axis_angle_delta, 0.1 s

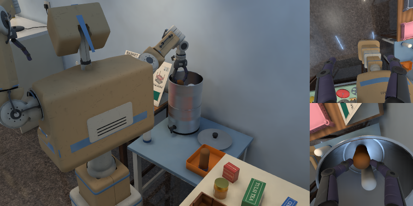R 252 -735 324, 0 0 -100, -17 -99 0, 40, tips 0 -28 146, 0 29 147. L 378 156 660, 0 0 -100, 0 -100 0, 126, tips 0 75 146, 0 -74 147. Base. Camera -886 450 1145, 65 -56 -51, -65 -76 0

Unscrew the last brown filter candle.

right position: -0.1 0.0 -0.2; rotation: 0.54 -0.54 0.64 0.1; gripper: 2.2; thumb: 0.0 2.1 -0.8; index: 0.0 -3.2 -1.3
left position: 0.0 0.0 0.0
base: 0.0 0.0 0.0
